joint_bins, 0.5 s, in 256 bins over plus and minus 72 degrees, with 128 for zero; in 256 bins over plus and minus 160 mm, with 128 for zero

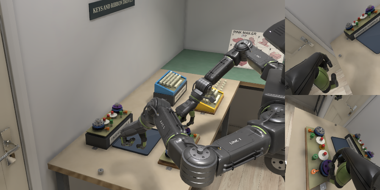R joints 106 53 -128 117 70 -28 25, 438 -157 892, -1 0 -100, 66 75 -1, 10, tips 17 29 107, 19 63 108, 6 44 63, -10 42 56, -22 41 52. L joints 85 60 -81 112 60 -73 56, 517 256 1000, 0 -1 -100, -100 -2 0, 11, tips 17 -28 106, 18 -66 108, 6 -43 74, -10 -40 66, -21 -39 59. Torso joints 422. Base. Camera 66 1184 1687, 37 -83 -41, -91 -41 0

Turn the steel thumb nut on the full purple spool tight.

109 123 149 143 80 71 225 0 128 128 128 128 128 128 128 128 128 128 128 128 128 128 128 128 128 128 128 128 128 128 31 128 128 128 128 128 128 128 128 128 128 128 128 128 128 128 129 128 128 128
